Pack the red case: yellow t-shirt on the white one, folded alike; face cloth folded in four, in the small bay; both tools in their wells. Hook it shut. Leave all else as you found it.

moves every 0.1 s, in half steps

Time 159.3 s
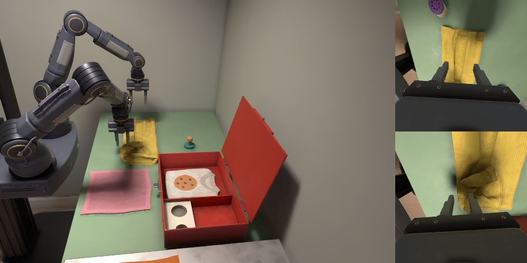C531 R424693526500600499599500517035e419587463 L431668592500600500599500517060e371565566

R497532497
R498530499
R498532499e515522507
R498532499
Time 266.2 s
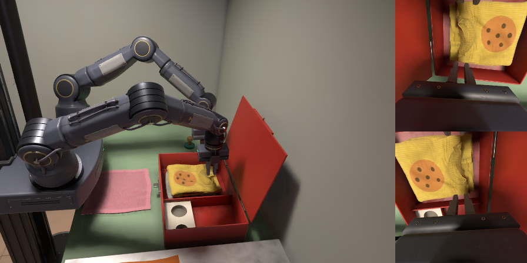C531 R525676463504600508598495517014e472579411 L520676495507600494402506482014e452575522

R456474486498500509500 L454474498499500510500
R472482492 L470484498
R490492497500500503500
R497500500 L497498500
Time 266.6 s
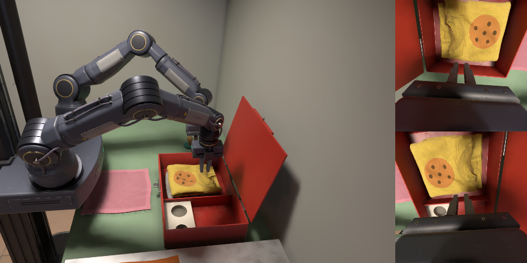C531 R518671461499600507599500517014e469575408 L512672495501600494402500483014e449571524

L500498500
hold
hold
R495520506504500501496 L498520490494500500496
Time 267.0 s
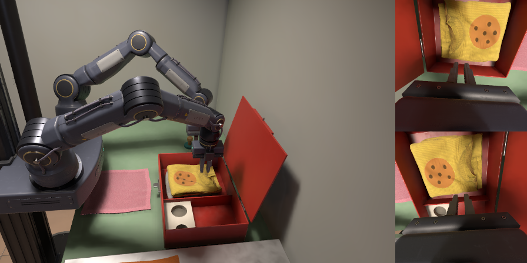C531 R518672461499600507599500517014e469576408 L512671495501600494402500483014e449571524

R494540513510500503494 L498540480489502501494
R493550515512498505500 L500552476486502501500
R494548516512498505500 L500550476487500500500
R491548516512500505500 L498548477487500500500
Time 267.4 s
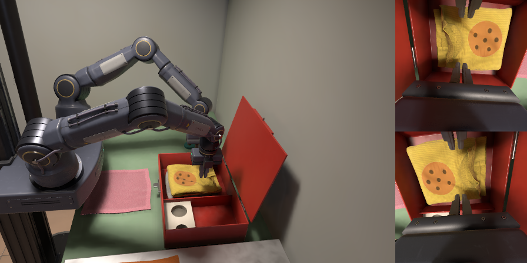C531 R517680464496599514598502518005e473582407 L513680491500599486401498483005e453578525

R493546515512500505500 L500544479487500500500
R498538509 L502538488492500501500
R502526504 L503528497
R502522501 L502522501
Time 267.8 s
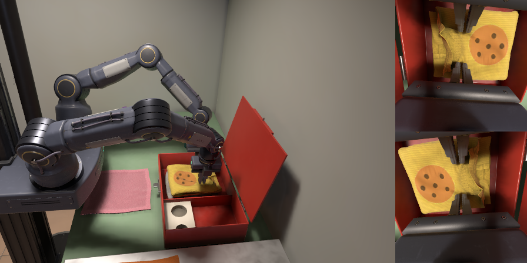C531 R517690466493598520598503518006e476589407 L513690487500598479401496484005e457585526

R503520500500500500504 L503518503501500498504
R510512501501500498504 L509512502501500498504
R516504503501500498497 L516504503500500497504
R517500504500500497497 L517500504500500497497
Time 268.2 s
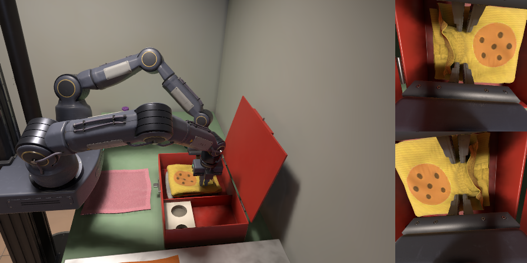C531 R519693466493598520598503518009e477592408 L516693488501598479401497484008e458588526

R517498504 L517500504
R517498504500502497500 L517498504500498497500
R517500504 L517498504
R517500504500500497500 L517498504500500497505
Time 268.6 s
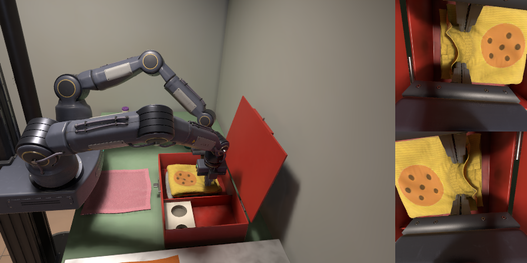C531 R523693467495598520599501517002e478594410 L519693488502598479401499483001e459590525

R516498503501500496500 L517500501500500497500
R516498503 L517500501501500496500
R516500503502502494500 L516500503502498494500
R516500503501502493500 L515500505502498491500
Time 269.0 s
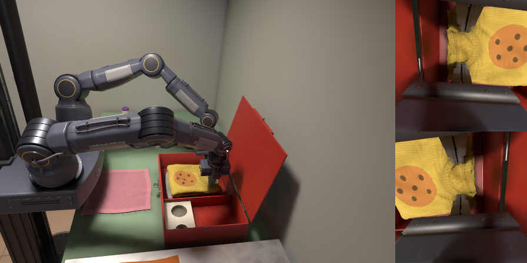C531 R527693468497598521599499517002e478596411 L523693489505598479401501483002e460592525

R514500502501502493500 L515500505501498493500
R516500503501500493500 L516498503501498493500
R516500503501500493500e503512500 L516500503501498493500
R516500503501502493500 L514500502501500493500
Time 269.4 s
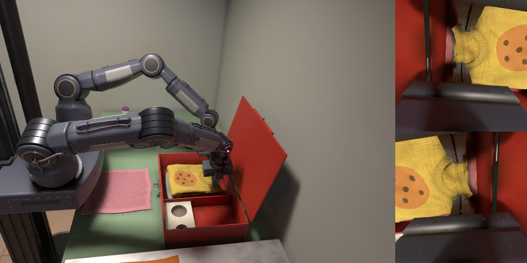C531 R531694469503598522598493516002e478597411 L528694490511598481402507481002e460593524

R514498502501502493500 L513498503502500494500
R507486501 L507486504502498494500
R501474498500500497500 L500474503
R498466499500502497500 L497468503501500498500
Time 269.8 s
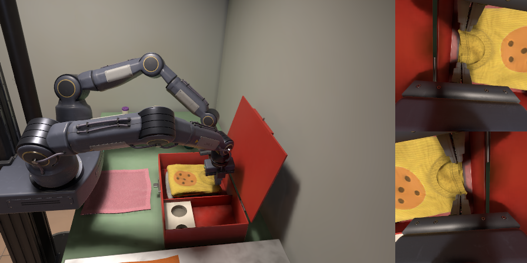C531 R533692469506597522598490515002e478595411 L530692490514597482402511481002e459591524

R498468499 L497468503
R500468497498500499500 L499468502501500498500
R495468496497500497500 L496468502503500500500
R478466489494500500500 L475466505505500504500
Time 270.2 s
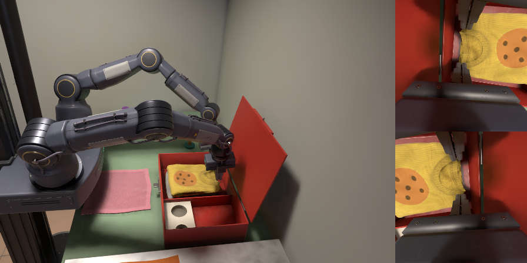C531 R533685468508597521598488515002e476590410 L530685491515597483403511481002e458587524

R459464481493498505500 L454462505505500507500
R449462477492498506500 L442462506506500508500
R449464477489500507500 L444464504508502509500
R447464479489500507500 L444464504507502511500
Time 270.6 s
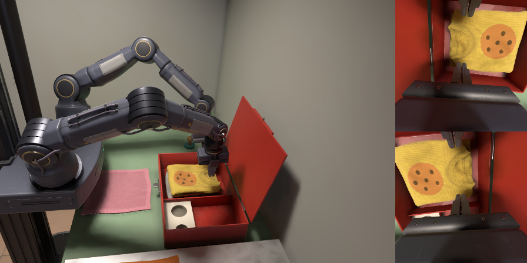C531 R525678464505599516598492516002e472580408 L521678492510599487402508481002e452576524

R449464477491498508500 L445466506507502511500
R450464476491498508500 L442464506508502509500
R453466478492498506500 L446466504506500508500
R468478486493500505500 L465478504503500505500
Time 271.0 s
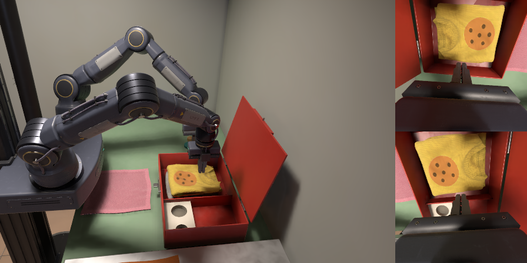C531 R514670459500600508599499517002e467572405 L508670493503600493402501483002e446567524

R487492497
hold
hold
B499500500
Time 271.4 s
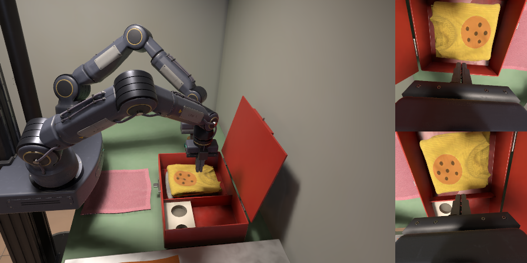C531 R512669458499600507599500517002e466571405 L507669493502600493401500483002e446566524

B492500500
B478500500
L493496499500500500500 B462500500
B450500501
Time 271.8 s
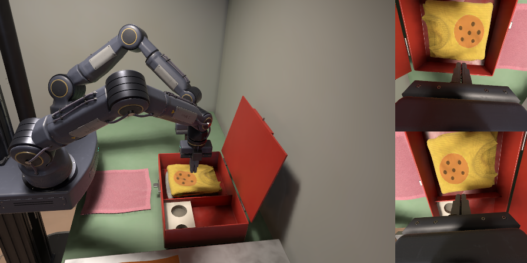C531 R504669457498600507599501517002e457570404 L498669492501600493401500483002e437566523

B445500501
B443500500
B448500500
B457500500
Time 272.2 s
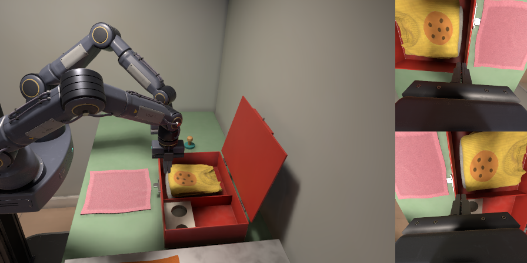C531 R480669453499600507599500517002e434571400 L474669488501600493401500483002e414566519

B471500501
B487500500
hold
hold
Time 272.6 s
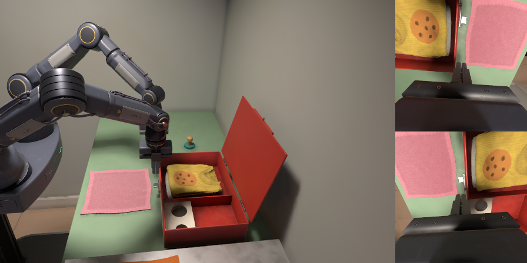C531 R473669452499600507599500517002e427571399 L467669487501600493401500483002e407567518

hold
hold
hold
hold
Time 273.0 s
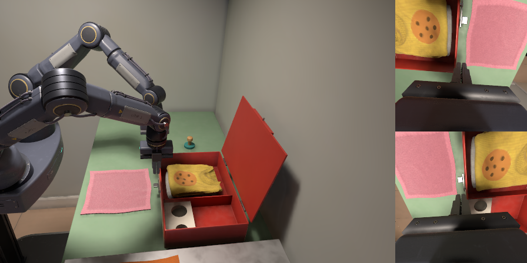C531 R473669452499600507599500517002e427571399 L467669487501600493401500483002e407566518

hold
R468504491498500499508 L466506500501500498508
R438510484497500497512 L436512498503500500512
R425512480 L423512498504500498500
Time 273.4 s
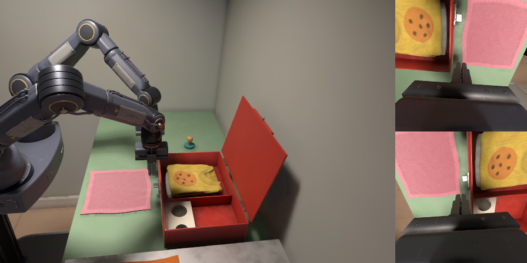C531 R469670450499600506599500517002e424568397 L463670487502600494401500483002e404563518

R428514480497500497518 L423514498504500498517
R429516479 L425514499503500500500
R428516480497500497511 L425516499503500500505
R428522480 L422520499
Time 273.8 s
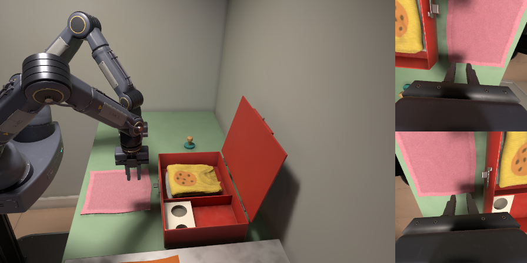C531 R452674446501600504599498517025e419561396 L445674486503600496402502483024e398557516

R429526481498500499504 L423526498503500500505
R429530481497500497500 L425530499504500498500
R429530481497500497504 L423530498503500497504
R429530481 L423530498501500498500
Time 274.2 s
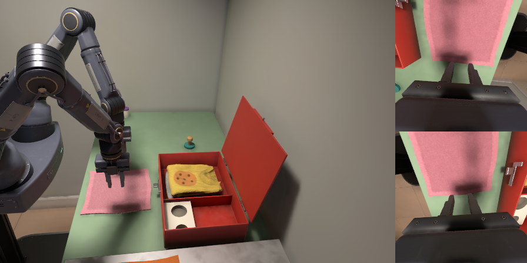C531 R437680442503600502599497517033e416558399 L428680486504600498402504483033e395554511

R429530481498500496505 L423530498503500500505
R429532481 L423532498504500498500
R431530483497500497500e498494558 L426530497
R445530487498500499500 L442530498
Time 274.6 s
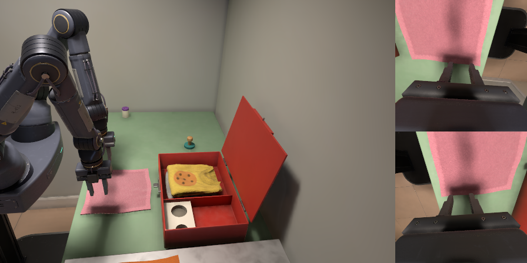C531 R422687437505600501598495517038e414556409 L412687485505600500402505483038e393553499

R460528492 L459528499
R467530493 L466530500
R468528491 L467528498
R467530493 L466528497
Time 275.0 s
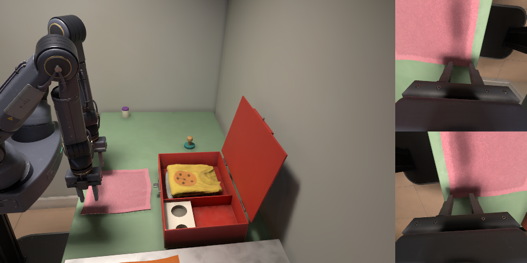C531 R415693436505600501598495517038e417559420 L405693485505600500402505483038e395557487

R471526494500500500500 L471526497
R481516497 L480516499
hold
hold
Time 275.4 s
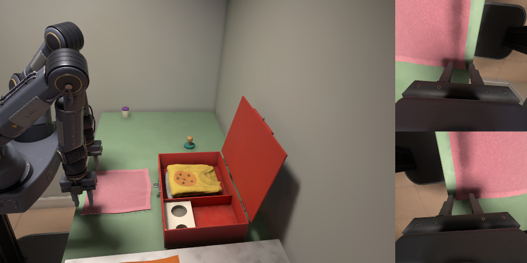C531 R410697435505600501598495517038e423565416 L400697484505600500402505483038e396561480

hold
hold
hold
R500500500
R502500501
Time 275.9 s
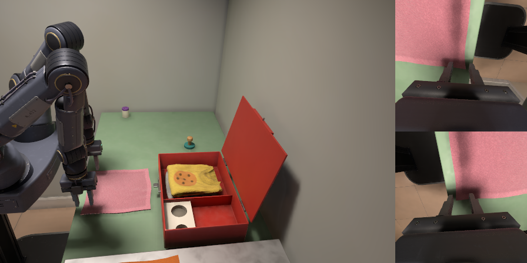C531 R410698435505600501598495517038e423565416 L400697484505600500402505483038e396561480

hold
hold
hold
R498510499 L500510500
R500520500 L500522500
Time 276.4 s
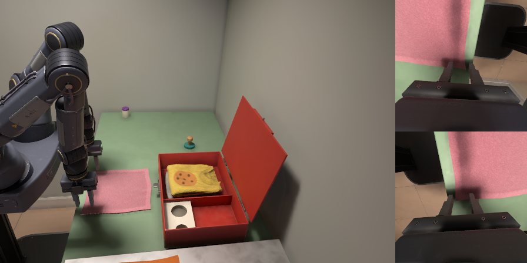C531 R410698435505600501598495517038e424566416 L400697484505600500402505483038e396561479

R502526501 L502526501
R503524500 L500524503
R500518500e514522499 L499518502
R497510500e509514502 L499510502
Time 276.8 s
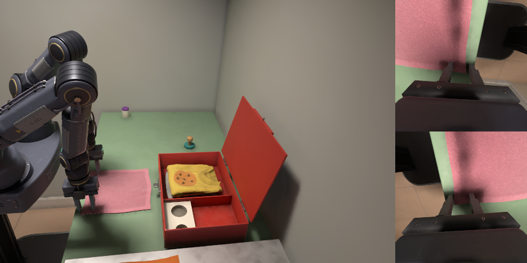C531 R411703435505600501598495517038e428572415 L401703485505600500402505483038e399567475

R497508500e507512501 L499508502
R499508502 L497508500
hold
hold
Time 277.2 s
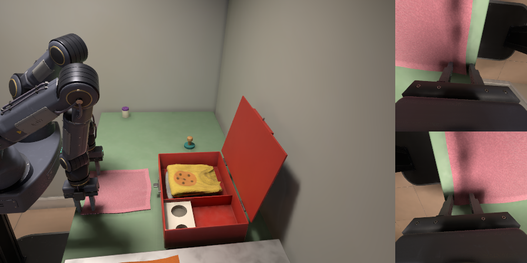C531 R411704435505600501598495517038e429573415 L401705485505600500402505483038e400569474

hold
R500504500500500500495 L502502501500500500495
R504504501501500498490 L504502501500500500490
R506504502 L504500501
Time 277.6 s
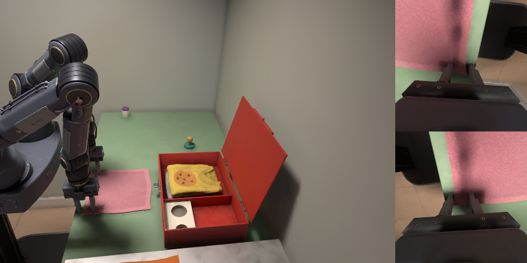C531 R411704435505600500598495517038e429573415 L401705485505600501402505483038e400569474

R507504501501500498490 L504500501500500500485
R507504501500500500490 L504502501
R509504502500500500490 L504502501500500500490
R509504502 L504502501
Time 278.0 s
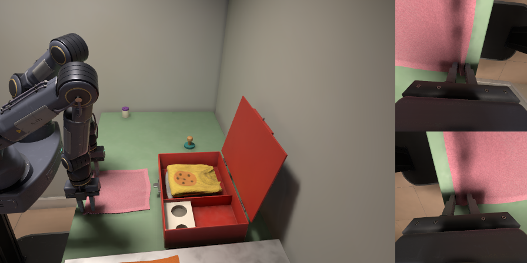C531 R412704435505600501598495517028e428572416 L402705485506600501402506482018e400568475

R507504501501500498490 L503502503502500501495
R504504501500500500494 L504502501
R507504501498500499491 L504502501499500502496
R509504502 L506502502
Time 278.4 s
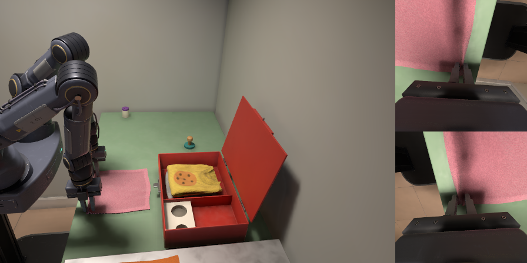C531 R414704435505600501598495517018e428572417 L404705485505600501402505482008e401568477

R509504502 L506502502500500500500
hold
R500502500500500500497
R500504500501500498495
